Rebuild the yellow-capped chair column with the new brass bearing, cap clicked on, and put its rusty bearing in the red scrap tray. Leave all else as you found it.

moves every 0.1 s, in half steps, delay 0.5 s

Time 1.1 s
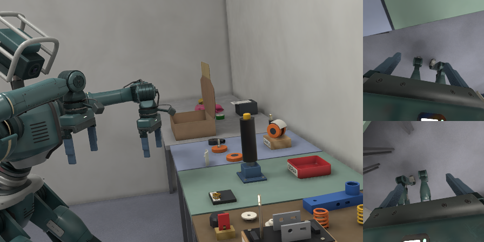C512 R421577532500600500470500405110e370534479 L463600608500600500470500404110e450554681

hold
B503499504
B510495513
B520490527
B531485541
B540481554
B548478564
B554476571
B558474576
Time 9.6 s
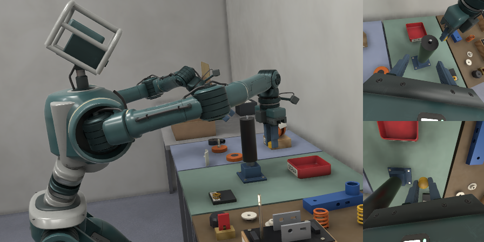C512 R564599571500600500537500407024e515543514 L537575604566571476465500406070e463552683

R500546500 L526528491498500499500
R500522500 L514516494
hold
L500500500
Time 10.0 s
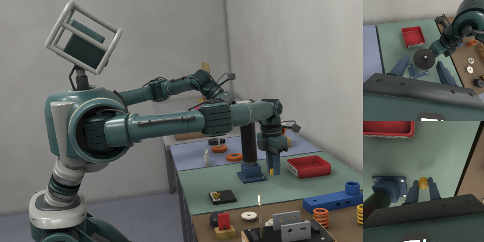C512 R564622571500600499537500407024e517554514 L550581598566571476465500406070e470554673

hold
hold
hold
R500500500500500500516 L500500500500500500460
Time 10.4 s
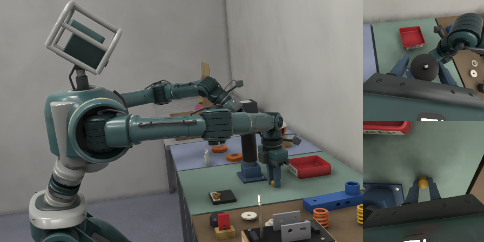C512 R564630571500600500537500407024e517559516 L554586596566571475465500406070e473557669

R500498500 L500500500500500500460
L500500500500500500460
L500500500500500500460
L500500500500500500460
L500500500500500500490
L500500500500500500490
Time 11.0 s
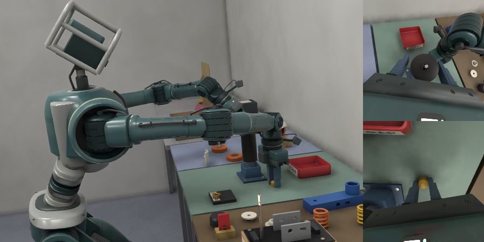C512 R564630571500600500537500407029e517559516 L554586596566571475465500406070e473557669

L500500500500500500490
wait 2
L500484500
L500466500
L500432500
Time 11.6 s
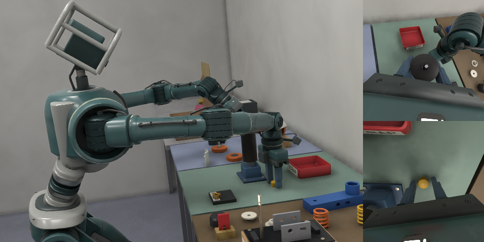C512 R564630571500600500537500407040e517559516 L554586596566571475465500406052e473557669

R498494499 L498408499
R498480499 L498390499e502440486
R497460501 L498386499e501438484
R496432505 L498382499e500440481
R493408510 L496386501e498444479
R489394515500498500500 L497386501e495442475
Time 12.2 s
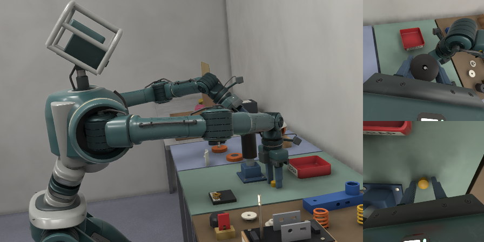C512 R564630571500600500537500407040e517559516 L554581596566571475465500406052e473554669

R488388519 L492394506e491446481
R488388519500498500500 L468430530e482468517
R488388519 L442470559e466494563
R484390524500498500500 L427498578e453512588
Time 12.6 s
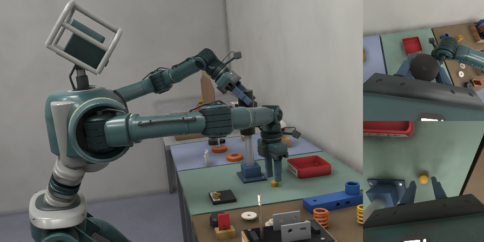C512 R564622571500600500537500407040e517555515 L554558596566571475465500406052e473542665

R480394529 L423508578e447518588
R474404544500498500500 L423510577e442522584
R464420560500498500500 L423512577e437524579
R458436575 L426512575e434522571
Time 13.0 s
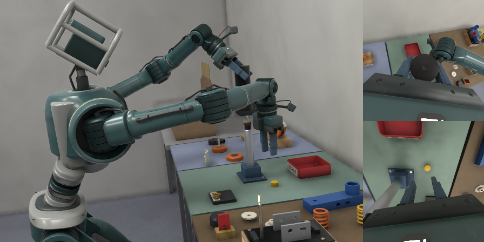C512 R562600574500600500537500407040e516544516 L552539598566571475465500406052e471533663

R458454573500498500500 L430510568e435520561
R468484555 L448508553e448516545
R482508530 L464504535
R493516510 L483502515
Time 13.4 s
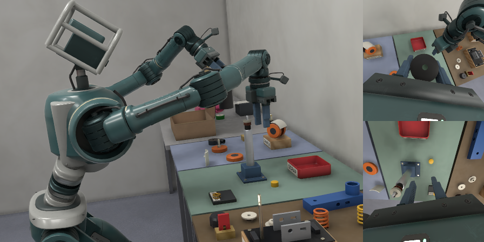C512 R559578581500600500538500408040e514534522 L537540614566570475465500406052e461536681

hold
hold
L498496499
R500500500
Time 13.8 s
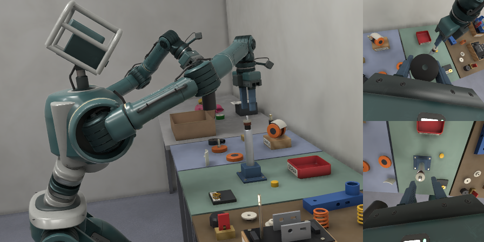C512 R551568595500600500540500408040e511529534 L523542628566570475465500406052e448540694

hold
hold
L496494499
hold
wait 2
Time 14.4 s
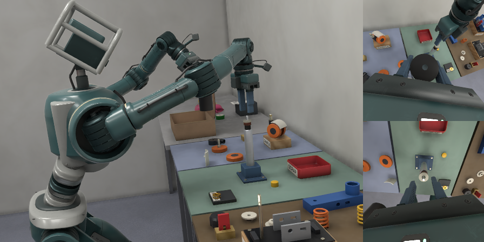C512 R550570597500600500540500408040e511530534 L521543629566571475465500406052e446541695

R498518499
R499536497
R499544497
R501536498
R500520500
R498508499
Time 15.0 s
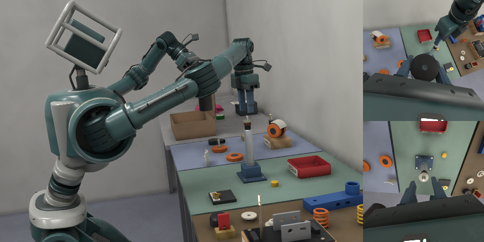C512 R550571597500600500540500408040e511530534 L521543629566571475465500406052e446541695

R498500499
hold
hold
hold
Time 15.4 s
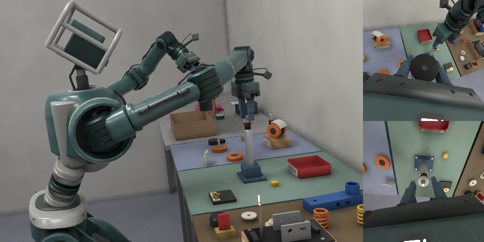C512 R550578597500600500540500408040e513533532 L521543629566571475465500406052e446541695

R498498499
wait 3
R498498499500500500460
hold
hold
R500500500
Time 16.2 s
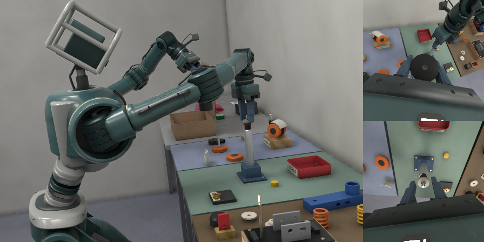C512 R550579597500600500540500408040e513534532 L521543629566571475465500406052e446541695

hold
hold
hold
hold
R498484499
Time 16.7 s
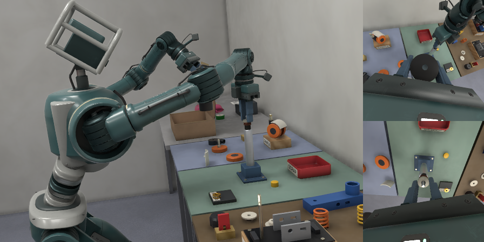C512 R550579597500600500540500408028e513534532 L521543629566571475465500406052e446541695

R498468499
R498454499
R497450495
R488450471
R476460442
R471498426
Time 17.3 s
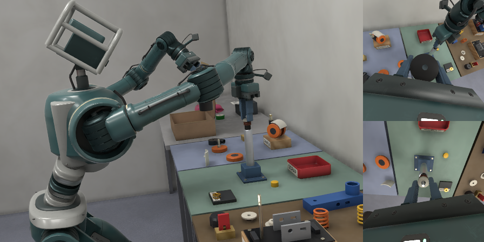C512 R550577597500600500540500408027e513534532 L521543629566571475465500406052e446541695

R471542426
R479580445
R486598464e507542445
R491608476e506540462 L497496501
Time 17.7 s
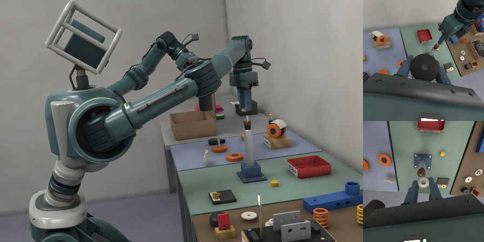C512 R548567593500600500540500408027e511529531 L521543629566571475465499406052e446541695

R491610476
R491610476
R491610476
R491608476
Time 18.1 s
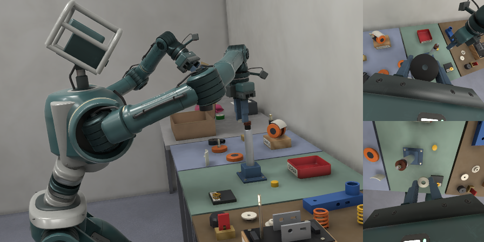C512 R543577580500600500540500408027e513532513 L521543629566571475465500406052e446541695

R491608476
R492602479
R493592481
R496568486e501524498
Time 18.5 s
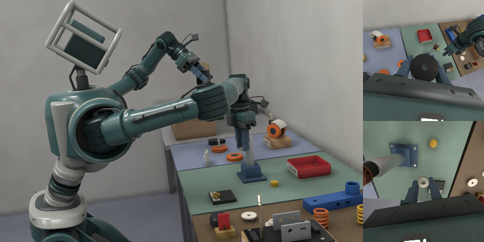C512 R541601575500600500540500408027e514541506 L521543629566571475465500406052e446541695

R498544493
R501518498
hold
R498502499
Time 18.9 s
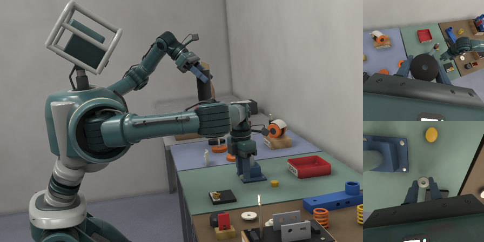C512 R539622570500600500540500408027e514552502 L521543629566571475465500406052e446541695

hold
R498502499500500500513
R499500497
R501498498
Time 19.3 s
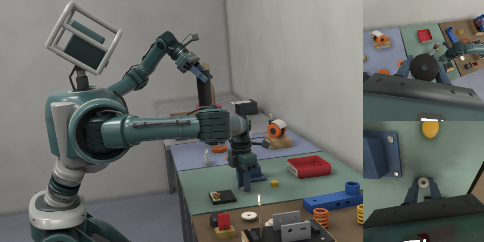C512 R539630569500600500540500408027e514556501 L521543629566571475465500406052e446541695

R500494500
hold
hold
hold
R500500500
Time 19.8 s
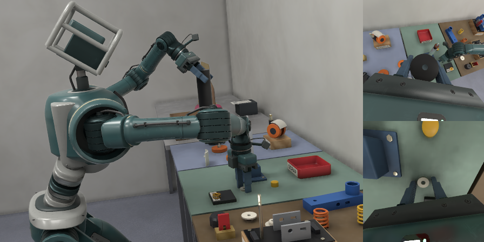C512 R539631569500600500540500408040e514556501 L521543629566571475465500406052e446542695

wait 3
R500480500
R500458500501502498500
R503426505502504492500
R505406510504506489500
R508392515505506485500
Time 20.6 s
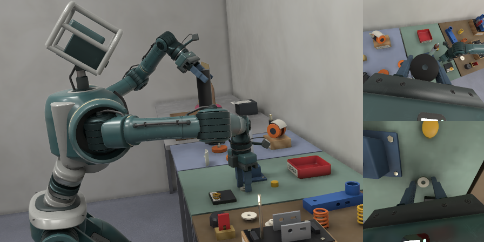C512 R539630569500600500540500408040e514556501 L521543629566571475465500406052e446541695

R509388518504508480500
R509386518505508478500
R509386519506508481500e489442503
R509386519506508481500
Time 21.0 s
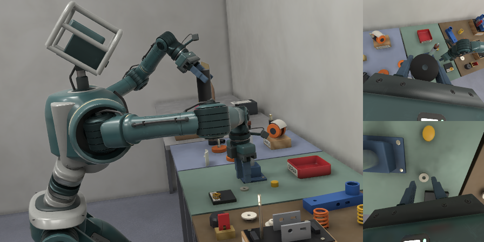C512 R539620570503600501538500408040e514552500 L521543629566571475465500406052e446541695

R510388522506508481500
R516396536507508477500
R522408555508510475500
R530432579509512471500
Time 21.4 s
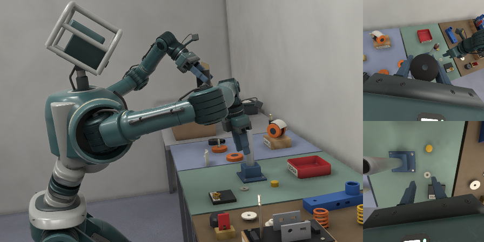C512 R541596574517598504533498406040e512542499 L521543629566571475465500406052e446541695

R534460591508512473500
R529500574507508479500
R517534545504504487500
R507550517
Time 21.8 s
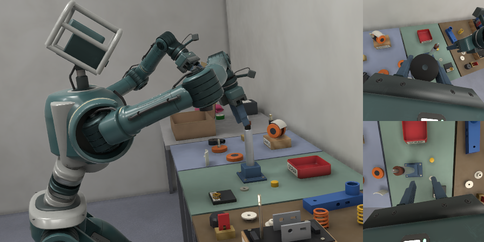C512 R544574580532594508527499404040e510531502 L521543629566571475465500406052e446541695

R501550504
R500544500
R501536498
R499522497
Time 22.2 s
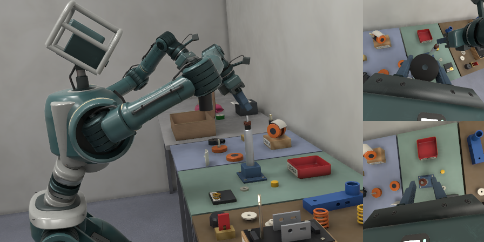C512 R551568596548587509520499402040e510526517 L521543630566571475465499406052e446541695

R498508499
hold
hold
R500498500500500500460
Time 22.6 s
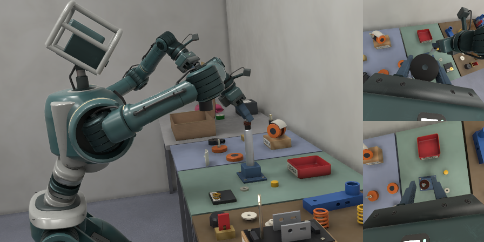C512 R551578597549587510520500402040e512530518 L521543629566571475465500406052e446541695

hold
hold
hold
hold
hold
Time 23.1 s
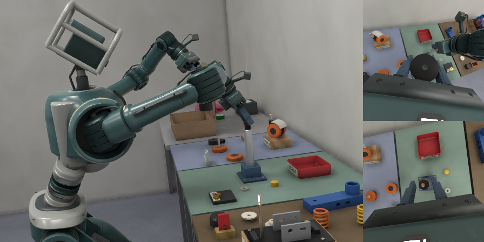C512 R551580597549587510520500402040e513532518 L521543629566571475465500406052e446541695

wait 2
R499484497
R499468497
R498456499
R500454500e491474503
R511448499
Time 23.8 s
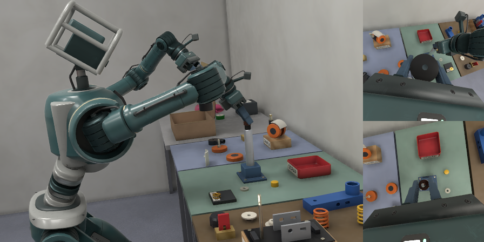C512 R551580597549587510520500402025e513532518 L521543629566571475465500406052e446541695

R525448500
R559470498
R593494498
R609510499
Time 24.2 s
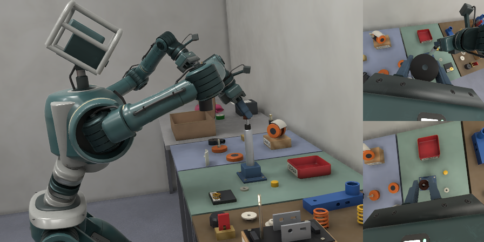C512 R551574597549587510520500402025e512530518 L521543629566571475465500406052e446541695

R611512499503502499500
R609518499
R606530498
R595552498
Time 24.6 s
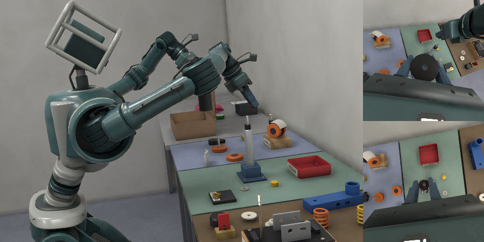C512 R560566597549587509520500402025e511526520 L521543629566571475465500406052e446541695

R582570499
R559590498
R538602499
R521610500501502498500
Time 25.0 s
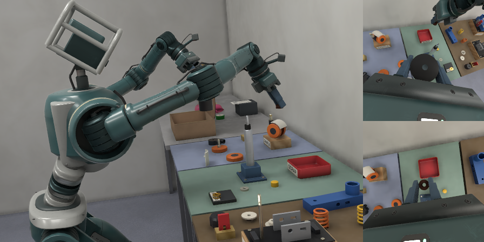C512 R583569596548587510519500402025e513532529 L521543629566571475465500406052e446541695

R508610500
R500606500
R498598499
R500576500
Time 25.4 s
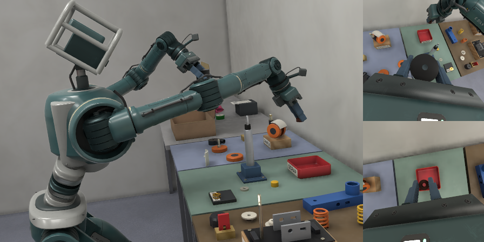C512 R598585596548587509519500402025e513542542 L521543629566571475465500406052e446541695

R500550500
R500522500
R498506499
hold
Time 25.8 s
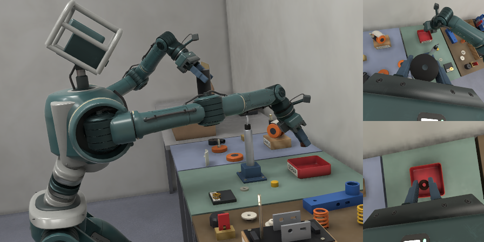C512 R599607596549587509518500402025e514554543 L521543629566571475465500406052e446541695

hold
R500516500
R500536500
R500550500
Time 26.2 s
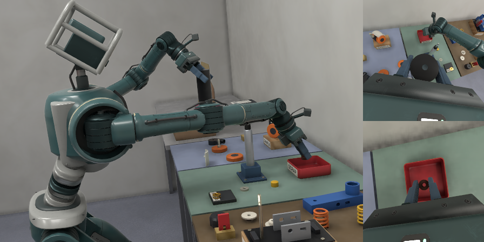C512 R599617596549587509519500402025e514560544 L521543629566571475465500406052e446541695

R500548500
R497538501
R500526500
R501512498
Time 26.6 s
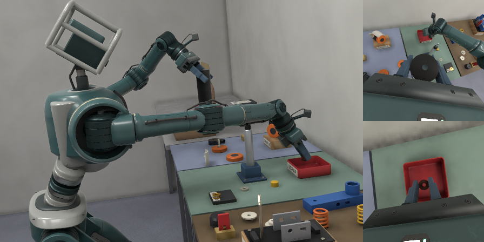C512 R599619596549587510519500402025e514561544 L521543629566571475465500406052e446541695

hold
hold
R498504499499502502510
R498500499499502502509
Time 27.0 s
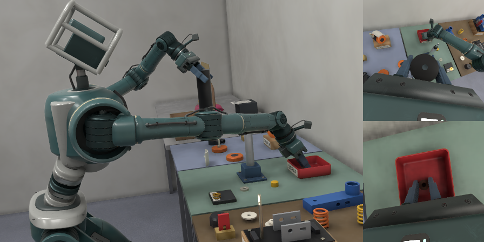C512 R599628596549587509519500402025e512566547 L521543629566571475465500406052e446541695

R498498499
hold
hold
hold
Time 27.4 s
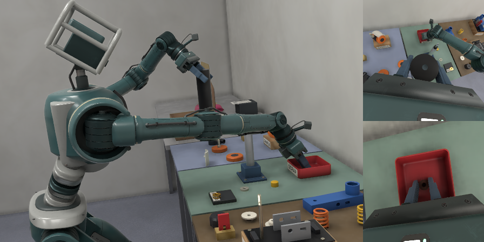C512 R600628596550586510519500402025e512567548 L521543629566571475465500406052e446541695

hold
hold
R500478500500500500506
R498456499
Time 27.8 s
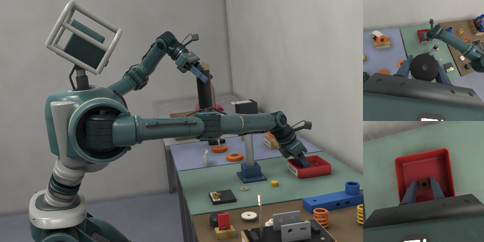C512 R599628596549587509518500402034e512567548 L521543629566571475465500406052e446541695

R494428492500498500500
R485418481499498502500
R468434454498496508500
R447468429496494513500
R436494411495494515500
R429504406495494517500
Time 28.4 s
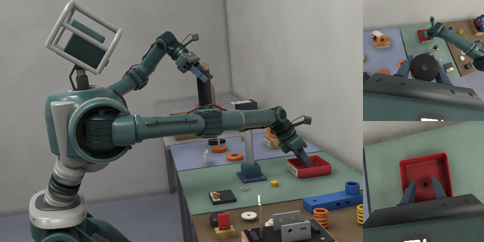C512 R599622596549587509518500402040e513564547 L521543629566571475465500406052e446541695

R424508409495492517500
R418510415494492519500
R408510425494492519500e476484409
R401510435494492519500
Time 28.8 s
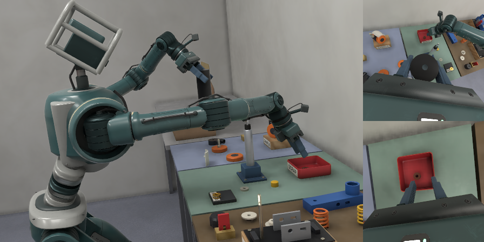C512 R591611585544590509521499402040e517554529 L521543629566571475465499406052e446541695

R393510447494492519500
R389510459494492519500
R384510470493492521500
R383510480494492519500
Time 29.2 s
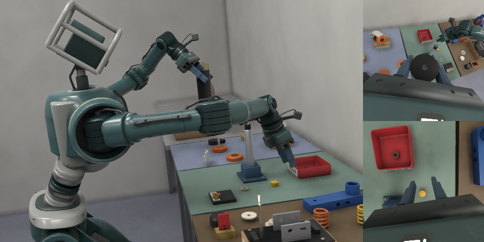C512 R575613567532594507526498403040e515551505 L521543629566571475465500406052e446541695

R381508484494492519500
R381508486494492519500e485496474
R385508487494492519500
R393512487495494517500
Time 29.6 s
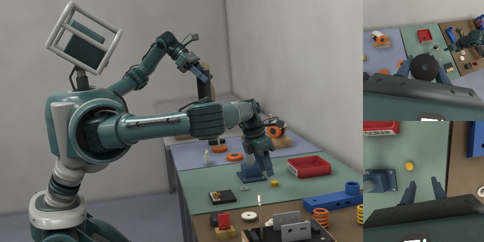C512 R553614557520598505532498405040e510549490 L521543629566571475465500406052e446541695

R423522491496496511500
R459528496498498508500
R484522497
hold
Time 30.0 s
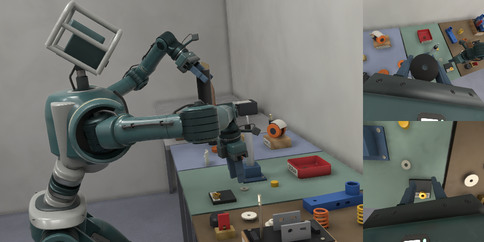C512 R529616554507600502537499407040e506549482 L521543629566571475465500406052e446541695

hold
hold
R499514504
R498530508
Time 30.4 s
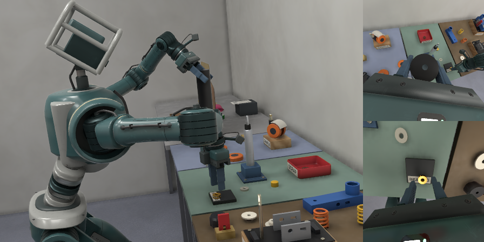C512 R516620553500600500539500408040e504551480 L521543629566571475465500406052e446541695

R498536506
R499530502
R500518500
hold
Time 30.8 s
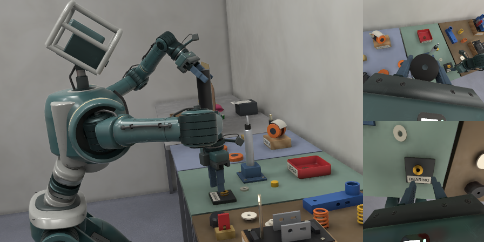C512 R515621552500600500539500408040e504551480 L521543629566571475465500406052e446541695

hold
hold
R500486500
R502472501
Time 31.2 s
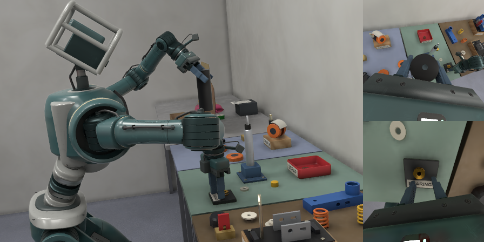C512 R515627553500600500539500408040e506554482 L521543629566571475465500406052e446541695

R512466508
R523470514e507478513
R526480517e510484520
R522492515
R514500509
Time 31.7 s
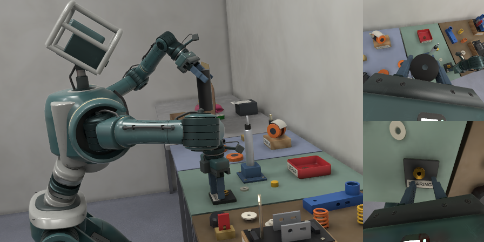C512 R515626554500600500540500408040e506554482 L521543629566571475465500406052e446541695

R505500504
hold
hold
R501514498
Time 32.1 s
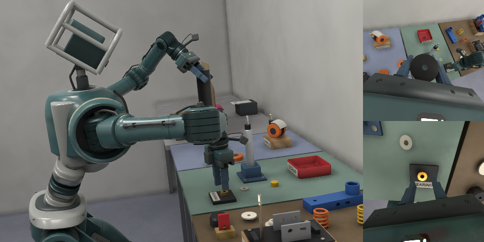C512 R520621556500600500540500408040e507550484 L521543629566571475465500406052e446541695

R503526499
R500532500
R500528500
hold
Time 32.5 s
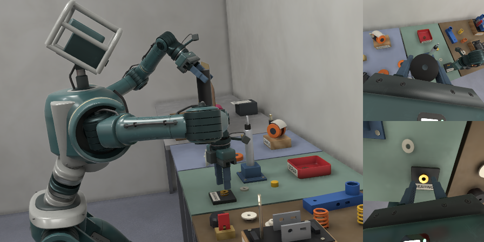C512 R521621557500600500540500408040e507551485 L521543629566571475465500406052e446541695

R500506500
hold
hold
R500498500500500500460
